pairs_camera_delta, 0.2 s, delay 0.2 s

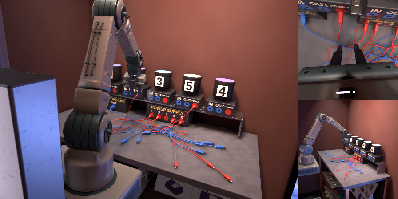R -74 -27 1167, 1 83 56, 97 12 -21, 30. Base. Camera 502, 6 -95 -30

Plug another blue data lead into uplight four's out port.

position x=+85 y=+52 z=-44 rotation rx=-8.6 ry=-5.9 rz=-0.3 | base forward=+0 left=+0 turn_left=+0.0
